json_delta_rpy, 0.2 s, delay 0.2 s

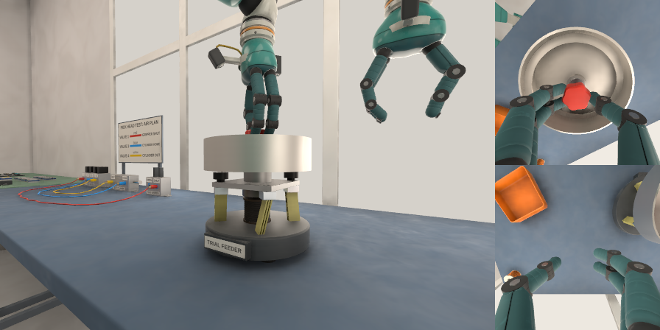R 552 -197 222, 0 0 -100, 41 91 0, 48, tips 0 -33 145, 12 32 146, -12 32 146. L 569 31 193, -1 0 -100, 93 36 -1, 30, tips 0 24 145, 12 -24 146, -12 -23 146. Base. Camera 187 9 143, 99 10 -2, 10 -99 0

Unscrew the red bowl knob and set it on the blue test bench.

{"left": {"position": {"x": -0.3, "y": 0.6, "z": 0.0}, "rotation": {"roll": 0.0, "pitch": -0.2, "yaw": 25.5}, "grip": 0.12, "thumb": {"thumb_x": 0.0, "thumb_y": 4.6, "thumb_z": 3.5}, "index": {"index_x": 0.0, "index_y": -3.5, "index_z": 2.0}, "middle": {"middle_x": 0.0, "middle_y": -3.0, "middle_z": 2.0}}}
